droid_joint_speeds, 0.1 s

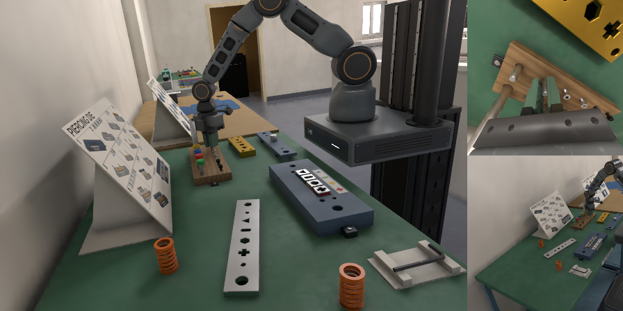R joints 19 42 100 0 38 -64, 509 -150 52, 0 0 -100, -71 71 0, 11. Torso joints 569. Base. Camera 592 870 371, -14 -93 -34, -98 19 -11

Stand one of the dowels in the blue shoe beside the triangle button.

[0.00, 0.00, 0.00, 0.00, 0.00, 0.00, 1.00, 0.000, 0.000, 0.000, 0.00]
